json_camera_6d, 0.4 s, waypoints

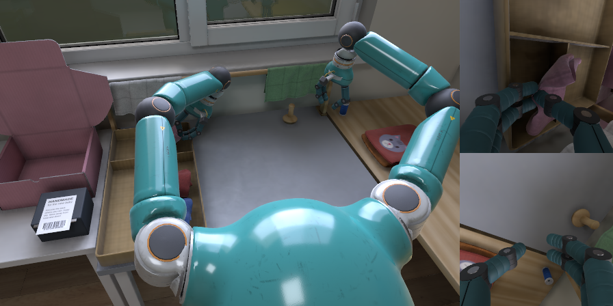R 325 -168 1035, -2 63 78, -65 -60 47, 26, tips 0 -22 146, 12 21 146, -12 21 147. L -161 -64 1075, -55 70 45, -81 -31 -50, 0, tips 0 6 143, 12 -6 145, -12 -6 145. Base. Camera 721, 0 -76 -65
{"right": {"position": [0.325, -0.168, 1.035], "rotation": [-0.759, 0.496, -0.422, -0.651, -0.596, 0.470], "gripper": 0.026, "thumb": [0.000, -0.022, 0.146], "index": [0.012, 0.021, 0.146], "middle": [-0.012, 0.021, 0.147]}, "left": {"position": [-0.161, -0.064, 1.075], "rotation": [0.207, 0.637, -0.742, -0.810, -0.314, -0.495], "gripper": 0.000, "thumb": [0.000, 0.006, 0.143], "index": [0.012, -0.006, 0.145], "middle": [-0.012, -0.006, 0.145]}, "base": [0.000, 0.000, 0.000]}

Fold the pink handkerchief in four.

{"right": {"position": [0.324, -0.168, 1.035], "rotation": [-0.756, 0.496, -0.426, -0.654, -0.592, 0.472], "gripper": 0.026, "thumb": [0.000, -0.023, 0.146], "index": [0.012, 0.021, 0.146], "middle": [-0.012, 0.021, 0.147]}, "left": {"position": [-0.129, -0.066, 1.081], "rotation": [0.205, 0.639, -0.742, -0.817, -0.306, -0.489], "gripper": 0.000, "thumb": [0.000, -0.002, 0.140], "index": [0.012, 0.000, 0.143], "middle": [-0.012, -0.001, 0.143]}, "base": [0.000, 0.000, 0.000]}
